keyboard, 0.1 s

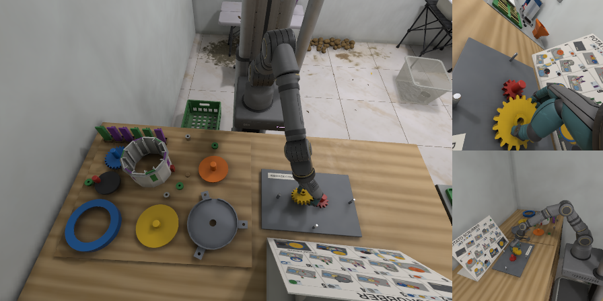R 275 734 269, -6 100 1, 67 5 -74, 27, tips 13 13 105, 17 57 104, 4 50 105. Base. Camera 1621, 0 85 53, 100 0 0

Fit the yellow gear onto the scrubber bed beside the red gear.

> a3 r2 w5 e3 l1 x27
